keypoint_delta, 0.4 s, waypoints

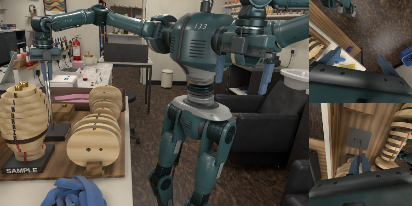R -434 244 923, 0 100 0, 84 0 54, 9. L 224 133 555, 0 100 0, 66 0 -75, 110. Base. Camera 1324, 2 34 94, 100 -6 0

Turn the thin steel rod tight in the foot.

R500501500501500523499500478 L500500500 B500500500
